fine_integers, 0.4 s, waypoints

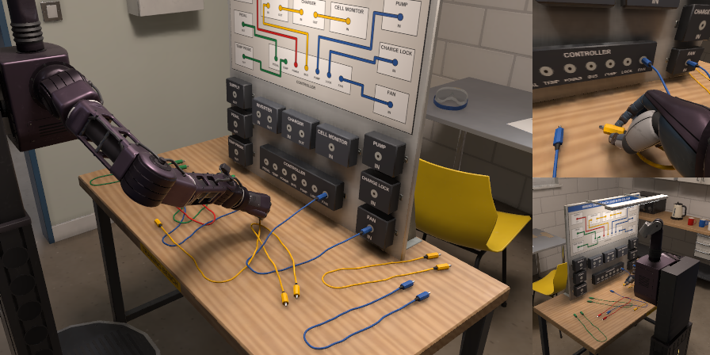R 484 -322 850, 38 52 -77, 80 -60 -2, 2, tips 13 29 104, 14 50 105, 5 37 54, -8 34 49, -18 34 44. Base. Camera -244 -1316 1568, 54 71 -45, 80 -60 0
48450,-32240,84993,-24111,-11887,-8608,227,1308,2875,10413,1372,5041,10534,533,3682,5440,-826,3436,4856,-1779,3361,4379,0,0,0

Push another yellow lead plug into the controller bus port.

47841,-31941,92892,-24284,-8360,-7531,0,1486,4423,9877,1539,3617,9964,530,3730,5328,-812,3557,4739,-1777,3432,4289,-2,-5,-1
